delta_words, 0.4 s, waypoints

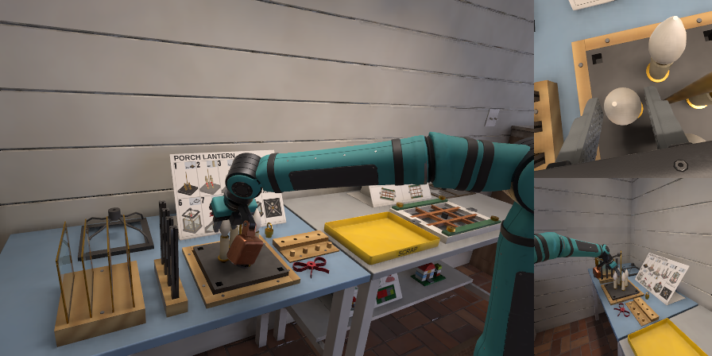R -87 407 780, -26 84 48, 88 0 47, 41. Base. Camera 555, 2 31 95, 100 -7 0

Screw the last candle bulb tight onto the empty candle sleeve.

R right 0 cw 2 close 14 B500500500
